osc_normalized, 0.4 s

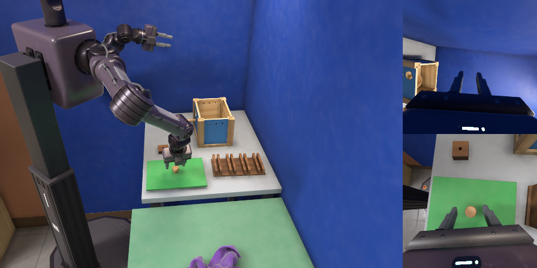R 231 -384 919, 24 35 -91, 82 -57 -1, 60. L 543 -77 1314, 83 -49 -25, 21 -13 97, 30. Base. Camera -538 -1111 1766, 66 51 -55, 62 -79 2

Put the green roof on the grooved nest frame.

[-0.001, 0.000, -0.125, 0.002, -0.010, 0.005, -0.10, 0.001, -0.001, 0.000, 0.000, 0.000, 0.000, 0.45, 0.000, 0.000, 0.000]
